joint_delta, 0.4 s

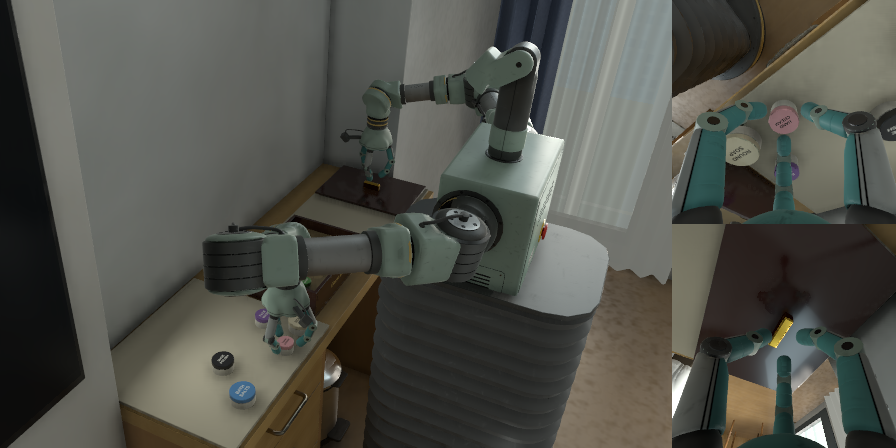R joints 93 70 -106 86 -115 91 -102, 464 -509 71, 0 0 -100, 0 -100 0, 32, tips 0 -24 147, 21 12 146, -20 12 147. L joints 99 47 -125 132 98 -77 11, 356 221 39, -1 0 -100, 11 99 0, 43, tips 0 30 146, 26 -15 146, -25 -15 146. Torso joints 362. Base. Camera -150 1165 985, 34 -78 -52, -90 -42 5

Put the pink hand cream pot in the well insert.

R500500500500500500500501t500500501i501501500m501500499 L499499500499499501500493t500496500i496502500m503502500 B500500500
